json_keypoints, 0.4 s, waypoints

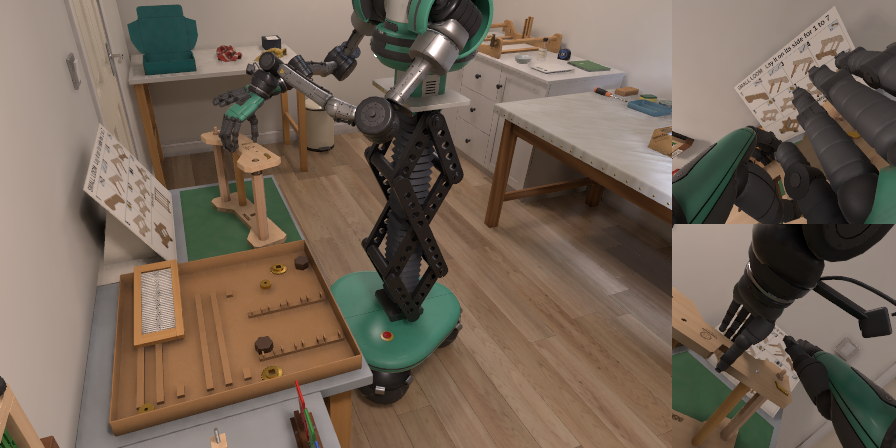R 477 -78 262, 46 9 -88, 86 18 47, 29, tips 56 104 74, 27 143 97, 5 153 102, -18 145 98, -39 121 88. L 514 28 242, 1 3 -100, -96 -27 -2, 58, tips 15 -11 124, 22 -83 125, 4 -84 126, -13 -84 122, -27 -79 109. Base. Camera 643 1254 750, -26 -80 -54, -95 31 0
{"right": {"points": [420.8, -88.7, 367.3, 455.3, -82.5, 249.9, 497.8, -73.9, 273.2], "thumb": [55.6, 103.9, 74.3], "index": [27.1, 143.3, 97.3], "middle": [4.7, 153.0, 102.4], "ring": [-17.9, 144.5, 97.6], "little": [-39.3, 120.9, 87.9]}, "left": {"points": [512.7, 23.9, 361.6, 476.1, 17.4, 241.1, 551.2, 38.6, 242.4], "thumb": [15.1, -10.6, 124.3], "index": [21.5, -83.3, 125.4], "middle": [3.8, -83.9, 126.0], "ring": [-12.6, -84.0, 122.2], "little": [-27.4, -78.9, 109.1]}, "base": [0.0, 0.0, 0.000]}

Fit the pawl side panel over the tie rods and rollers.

{"right": {"points": [420.5, -88.6, 367.4, 455.1, -82.5, 250.1, 497.6, -73.8, 273.3], "thumb": [56.0, 104.1, 74.4], "index": [27.1, 143.3, 97.2], "ring": [-17.7, 144.4, 97.5], "little": [-40.3, 122.8, 85.2]}, "left": {"points": [511.5, 27.6, 359.5, 483.1, 19.8, 239.0, 543.8, 36.9, 240.1], "thumb": [16.4, -45.7, 116.3], "index": [20.5, -64.0, 122.2], "middle": [4.4, -72.9, 124.3], "ring": [-12.1, -79.1, 121.9], "little": [-27.7, -79.5, 109.2]}, "base": [-0.1, 0.0, 0.000]}
